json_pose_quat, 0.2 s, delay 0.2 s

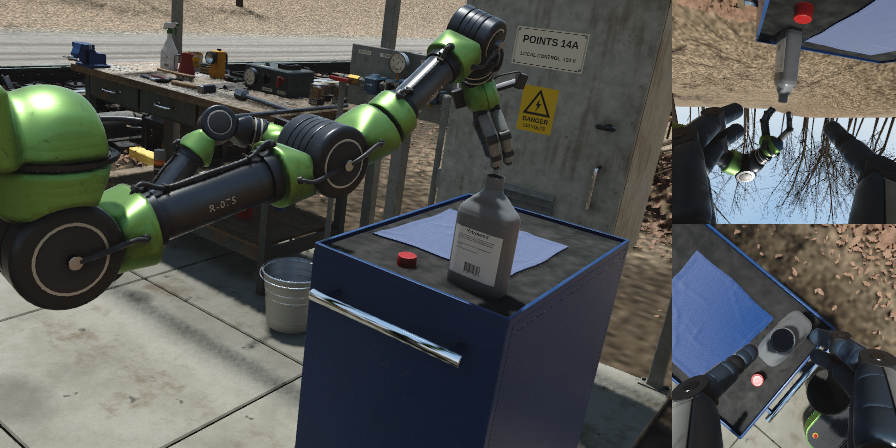R 857 -347 1175, 28 -29 -91, -71 -71 0, 52, tips 0 -35 146, 12 34 147, -12 34 147. L 776 -30 1103, 26 -95 -17, 97 26 0, 81, tips 0 50 146, 12 -49 147, -12 -49 147. Camera -268 -878 1428, 75 58 -32, 64 -76 10
{"right": {"position": [0.857, -0.347, 1.175], "rotation": [0.080, 0.904, -0.375, 0.190], "gripper": 0.052, "thumb": [0.000, -0.035, 0.146], "index": [0.012, 0.034, 0.147], "middle": [-0.012, 0.034, 0.147]}, "left": {"position": [0.776, -0.030, 1.103], "rotation": [0.512, 0.465, 0.608, -0.391], "gripper": 0.081, "thumb": [0.000, 0.050, 0.146], "index": [0.012, -0.049, 0.147], "middle": [-0.012, -0.049, 0.147]}}

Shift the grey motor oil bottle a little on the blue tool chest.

{"right": {"position": [0.862, -0.348, 1.163], "rotation": [0.075, 0.900, -0.388, 0.183]}}
